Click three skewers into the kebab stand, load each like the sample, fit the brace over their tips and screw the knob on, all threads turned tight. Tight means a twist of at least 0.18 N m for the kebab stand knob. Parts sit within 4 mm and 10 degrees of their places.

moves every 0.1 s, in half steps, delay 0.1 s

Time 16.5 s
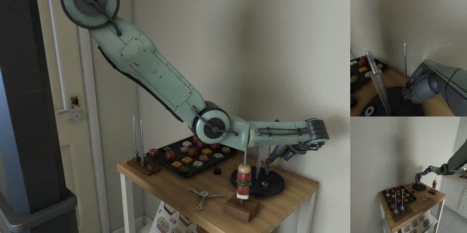C518 R587628496454584529552499585000t523547649i522566650m508554576r486552567e520566433

R495534503
R493536502
hold
R493534502
R493526502
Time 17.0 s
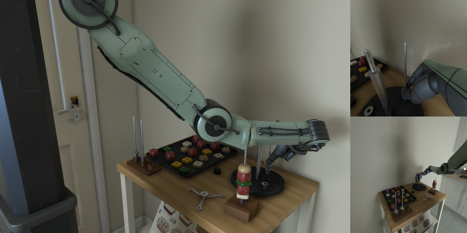C518 R588628496454584529552499585000t524546649i523565650m508554576r486552567e521565433

R493518502
R493510502
R493504502
R496502501
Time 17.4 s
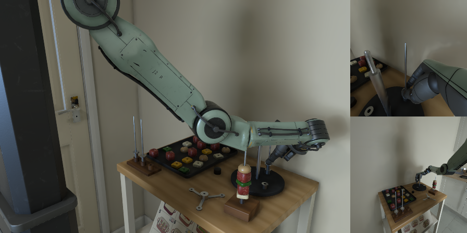C518 R587628496453584529552500585000t523546649i522566650m508554576r486552567e519567433

R496502501
R498502501
Rt500507498
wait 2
Rt500503499i501497499
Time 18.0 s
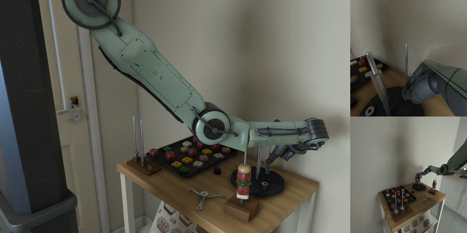C518 R587628496453584529552500585000t522546649i522567650m508554576r486552567e519567433

Rt499500500i500499500
Rt500499500i500501500
Rt500499500
Rt500498500i500501500
Rt500498500i500501500
Rt499494500i499505500m500500501r500500501
Rt499489500i499509500m500501504r500498505
Rt498488500i499510500m500500506r500499506
Rt499494500i499510500m500499505r500499506
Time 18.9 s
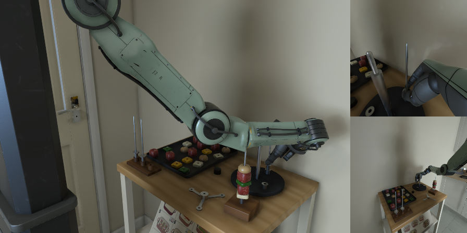C518 R587628496453584529552500585006t521538648i521572650m508554579r486551570e519567433

Ri499504500m500496507r500499506
Rt499501500i499501500m500498506r501498505
R510492492i500499500m500499505r501498505
R528482480
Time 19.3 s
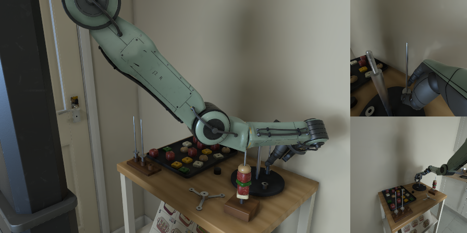C518 R587628496453584529552500585012t520534648i520579650m508551587r486549577e520566433

R528474470500504500500i500499500m499501502
R509470463500512500500
R487472460500516500500
R479472460502516500500
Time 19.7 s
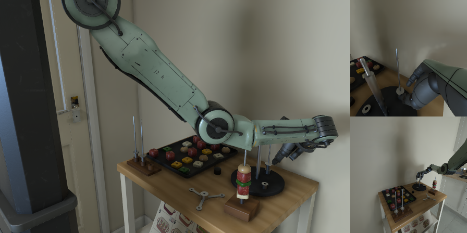C518 R591622489455584531557500582012t519535648i521578650m508552589r487548580e517570429

R471472460501520502500m500500501
R463474458501522502500
R459476457501522502500
R451474463500522502500
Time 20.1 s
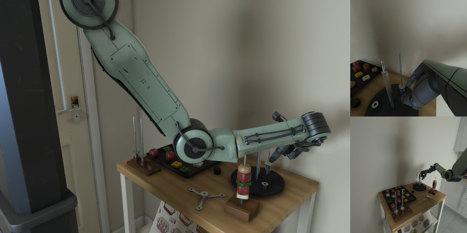C518 R585616480461583539570499572012t519535648i521578650m508552589r487548580e502580423

R443472472500524502500
R437472478500526500500
R431472489498526500500
R425474502496526499500
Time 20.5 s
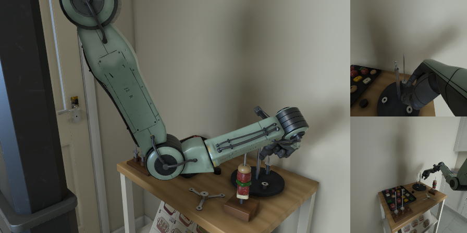C518 R572610474470584545582499557012t519535648i521578650m508552590r487548580e482588421

R418474515496526499500
R409472527494526499500
R406474537492526498500
R413478542492524498500
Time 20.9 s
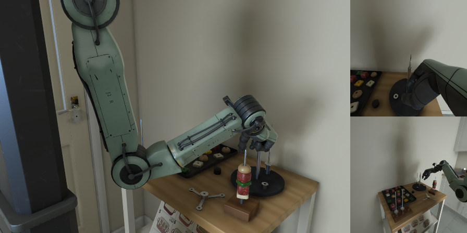C518 R554603478481586547593499538012t519535648i521578650m508552590r487548580e459592420

R421480544494520499500
R432484543494516499500
R439488539496514501500
R439490537496514501500
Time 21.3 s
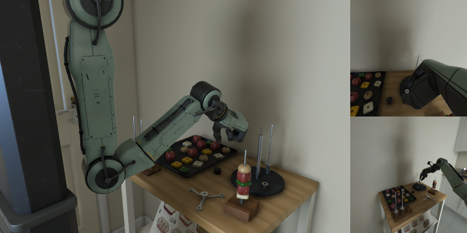C518 R538600488490589544597499523012t519535648i521578650m508552590r487548580e448592415

R440492535496512501500
R440494533496512499500
R441496531496512499500
R441498531498512501500
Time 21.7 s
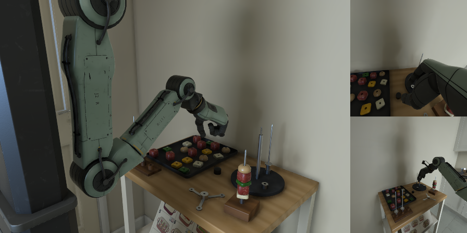C518 R524598495496591542599499512012t519535648i521578650m508552590r487548580e445592410

R439502528500512502500
R438504526500512502500
R436506525500512502500
R433512523502510500500
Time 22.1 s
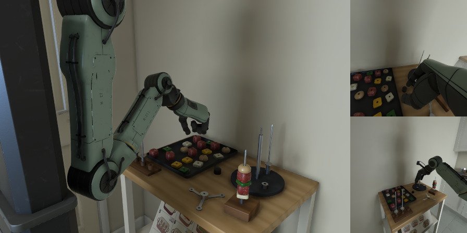C518 R511598501500591541600499502012t519535648i521578650m508552590r487548580e448591406

R429516520502510500500
R428520517503510503500
R427526513505510503500
R424534508506510501500
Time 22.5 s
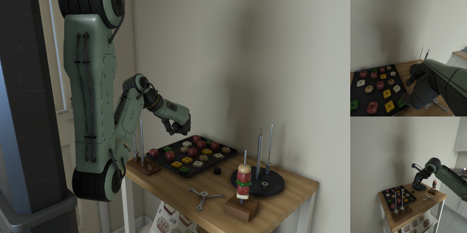C518 R495602505504590543600499493012t519535648i521578650m508552590r487548580e451591402

R422538506508508500500
R422540506508506502500
R423544504508508502500
R420548505510508500500
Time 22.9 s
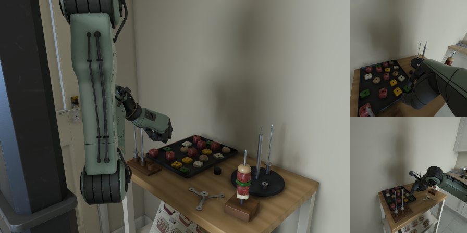C518 R478610507508587549599499485012t519535648i521578650m508552590r487548580e457590400

R424550508508506500500
R447544514506504501500
R471534518
R489520512499500504500
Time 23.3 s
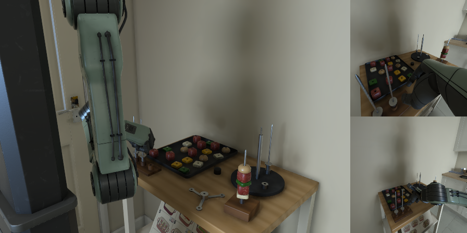C518 R465619509512583554598498480012t519535648i521578650m508552590r487548580e460591404

hold
R502500499500500502500
hold
hold
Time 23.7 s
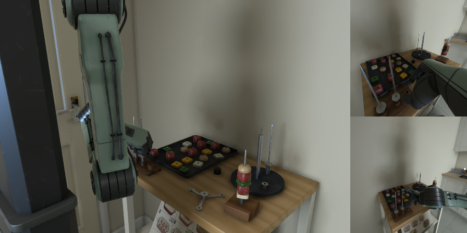C518 R464621510511584554598500480012t519535648i521578650m508552590r487548580e459591404

R499502504
R497514514
R496524524
R497526528
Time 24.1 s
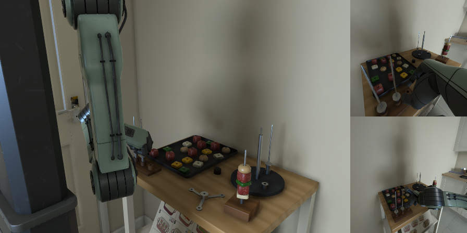C518 R464623512511584553598500480012t519535648i521578650m508552590r487548580e458591406

R499522529
R502516527
R504510524
R503506513
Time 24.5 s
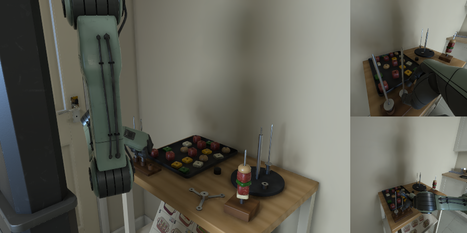C518 R464627518511584553598500480012t519535648i521578650m508552590r487548580e456592411

hold
hold
hold
Rt500503500i500497500
Rt500504500i500495500
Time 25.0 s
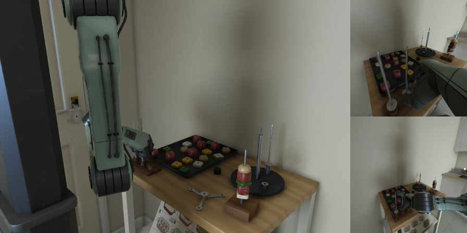C518 R464628519511584553598500480011t519535648i521578650m508552590r487548580e456592411

Rt500504500
Rt500504500i501495500
Rt500503500i501495500
Rt500503500i501495500
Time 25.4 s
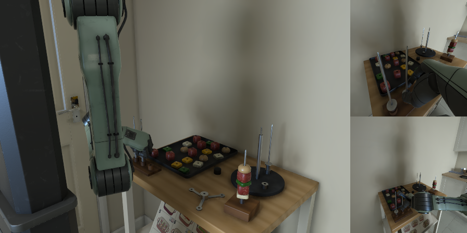C518 R464628519511584553598500480004t519540648i521572650m508552590r487548580e456592411

Rt500504500i500495500
Ri500495500
Rt500504500i500495500
Rt500504500i501495500
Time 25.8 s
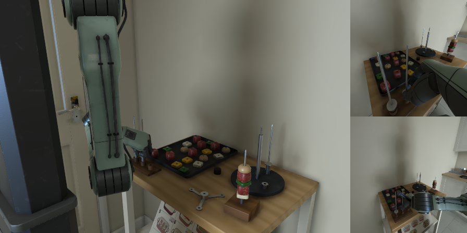C518 R464628519511584553598500480000t520543649i522566650m508552590r487548580e456592411

Rt500501500i500498500
Rt500504499i501495498m500500498r500500498
Rt500507497i501492496m500500496r500500496
Rt501509497i501495498
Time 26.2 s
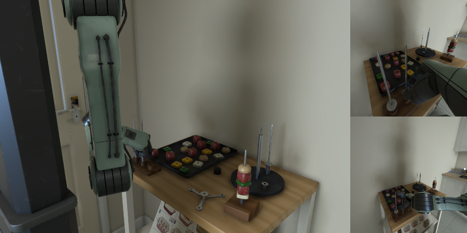C518 R464628519511584553598500480000t519543649i522562650m508552589r487548579e456592411

Rt501513497i501492498m500500496r500500496
Rt501511498i501490498m501500496r500500497
Rt501509498i502489497r500500497
Rm500500496r500500497
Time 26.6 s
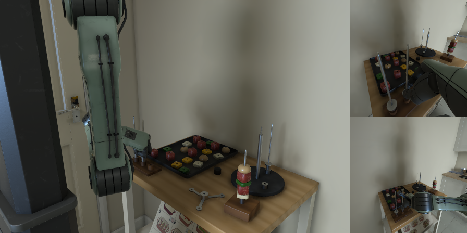C518 R464628519511584553598500480000t519546649i522565651m508552583r487548574e456592411

hold
R500494500m500500496r500501497
R500484500
R500478500t502510497i501491497m500501497r500501497
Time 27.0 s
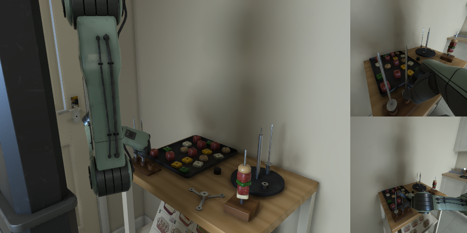C518 R464627519511584553598500480000t519545649i523563651m508552579r487549570e456592411

R500476500
R500476500m500501498r499501498
R500474500
R507476498500502500500i501493498m500501499r499502499
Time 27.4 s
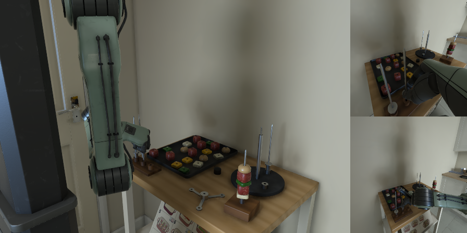C518 R464621519511584553598500480000t519544649i522562650m508553576r486550568e456592412

R516478496500504500500
R533478490500508500500
R561478480500514500500
R585480474498520500500
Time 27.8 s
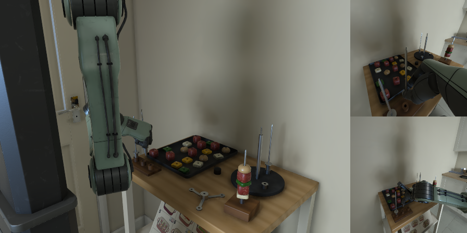C518 R470616518513584553597500475000t519544649i522563650m508554576r486552567e455592411

R595486472500522500500
R599492473500522498500
R601494473500522498500
R601496473500522498500
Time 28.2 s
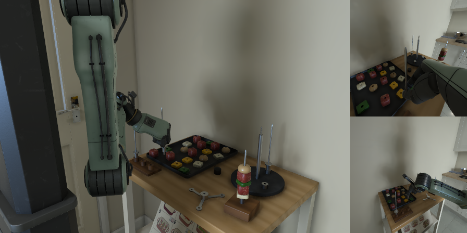C518 R491614511521584550592501461000t519544649i522563650m508554576r486552567e453592409

R600496471499524498500
R602496472499524498500
R601498473500522498500
R601500473501522496500t503511497
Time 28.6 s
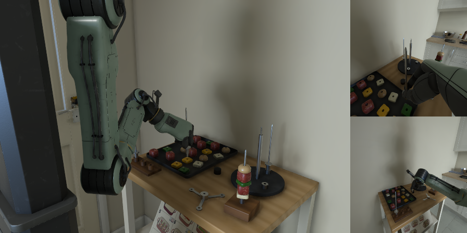C518 R514613505528585545584501446000t519544649i522563650m508554576r486552567e452592413

R601500473501524496500
R601500473499524498500
R602500472499524498500
R599504473500524498500
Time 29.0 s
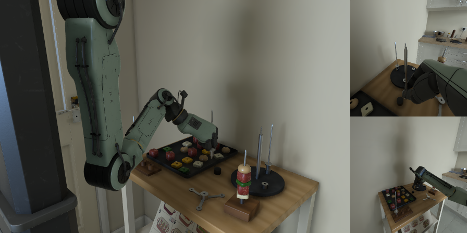C518 R537613499536584540574501433000t520544649i522563651m508554576r486552567e455592422

R597508473500522498500
R578516476499518498500
R549522485499512498500
R524520494
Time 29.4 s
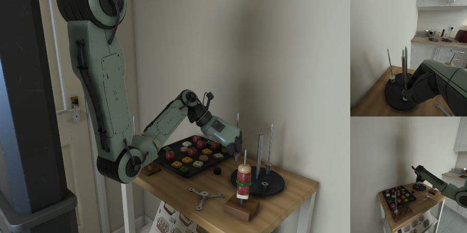C518 R556616493541584534563501423000t520544649i522563651m508554576r486552567e460592428

R507510498500504498500
R500502500500502498500
hold
hold
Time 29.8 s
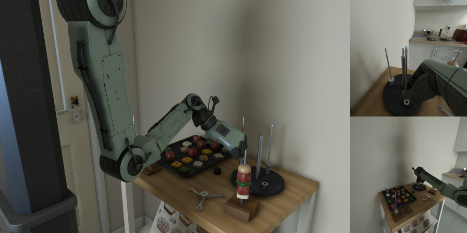C518 R558618493543584534562500421000t520544649i522563651m508554576r486552567e461592428

hold
R498506500
R498514501
R498516501
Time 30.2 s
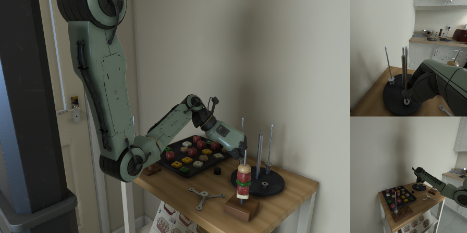C518 R558620493543584534562500421000t520544649i522563651m508554576r486552567e460592428

R498514500
R500510500
R500506500
R500506500
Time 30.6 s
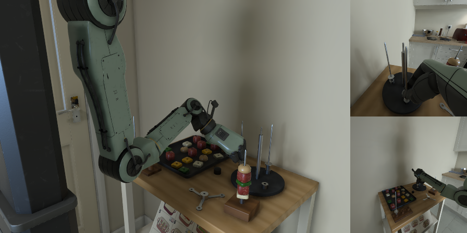C518 R558622493543584534562500421000t520544649i522563651m508554576r486552567e460592428

R500506500
R500506500
R500506500
hold
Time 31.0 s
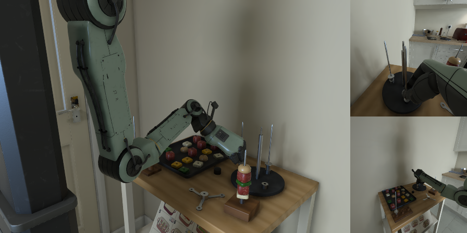C518 R558623493543584534562500421000t520544649i522563651m508554576r486552567e460592428

hold
R500500500
R500496500
R500494500
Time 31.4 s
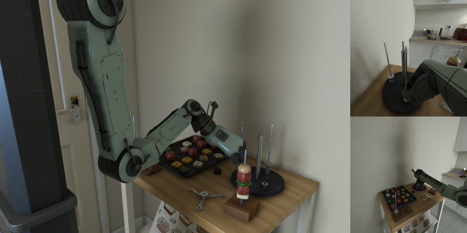C518 R557623493543584534562500421000t520544649i522563651m508554576r486552567e460592428

R500490500
hold
hold
hold
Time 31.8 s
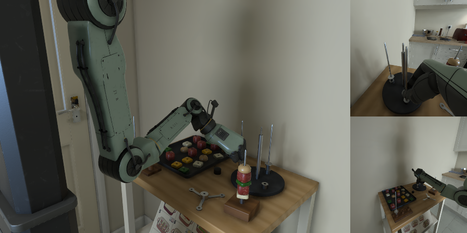C518 R557622493543584534562500421000t520544649i522563651m508554576r486552567e460592428

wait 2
R500500498
R503502497
R502504499
R500504500
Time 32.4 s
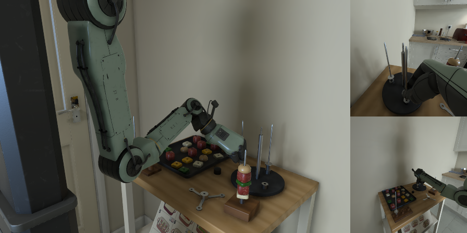C518 R558622492543584534562500421000t520544649i522563651m508554576r486552567e460592428

R498504500
R498504500
R500504500
R500506500
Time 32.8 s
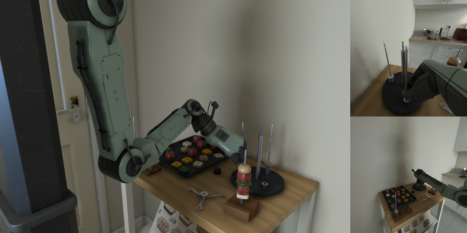C518 R558623492543584534562500421000t520544649i522563651m508554576r486552567e460592427

hold
hold
R500500500
R500496500
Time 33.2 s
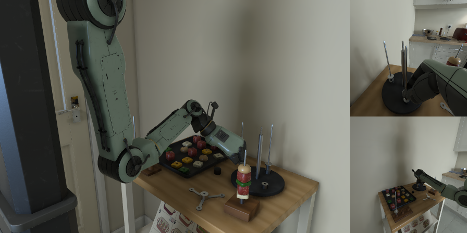C518 R558623492543584534562500421000t520544649i522563651m508554576r486552567e460592427

R502494500
R502492500
R500494500
hold
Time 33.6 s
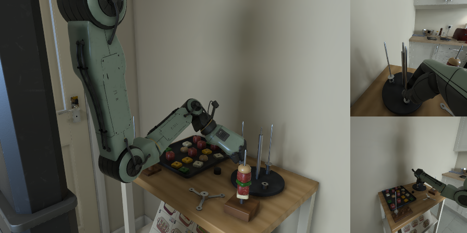C518 R558622492543584534562500421000t520544649i522563651m508554576r486552567e460592428

hold
hold
hold
R498500501
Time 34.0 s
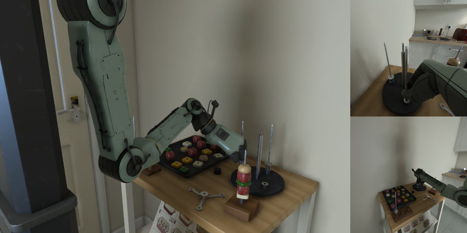C518 R558622492543584534562500421000t520544649i522563651m508554576r486552567e460592428

R496500501
R496502501
hold
R500504500
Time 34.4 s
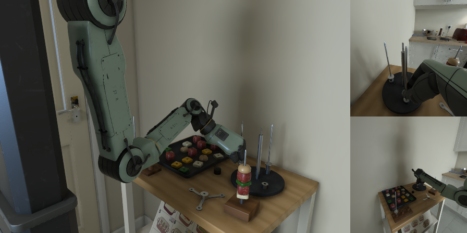C518 R557623493543584534562500421000t520544649i522563651m508554576r486552567e460592428

R500506500
R500506500
R498504500
R498504500
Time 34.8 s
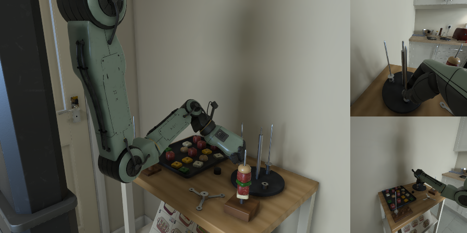C518 R557623493543584534562500421000t520544649i522563651m508554576r486552567e460592427

R500504500
hold
hold
R500500500
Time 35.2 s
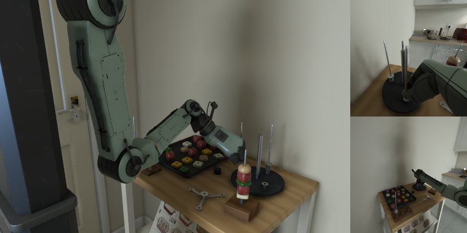C518 R557623493543584534562500421000t520544649i522563651m508554576r486552567e460592427

R500496500t501512497i501493498
R500494500
R500492500
R500494500
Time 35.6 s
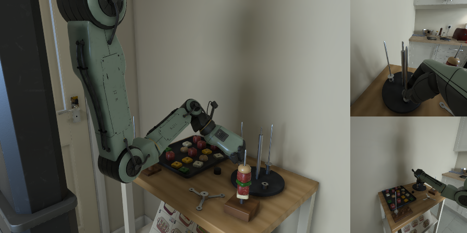C518 R557623493543584534562500421000t519545649i522564651m508554576r486552567e460592427

hold
R500498500
hold
hold
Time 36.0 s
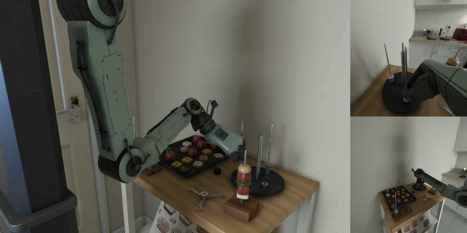C518 R557622493543584534562500421000t519545649i522564651m508554576r486552567e460592427

R504500499
R507502498
R504504499
hold
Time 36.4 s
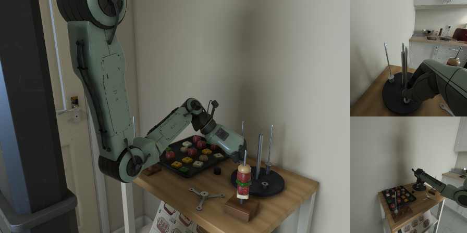C518 R558622492543584534562500422000t519545649i522564651m508554576r486552567e460592428

R500504500
R500504500
R500504498
R500506498
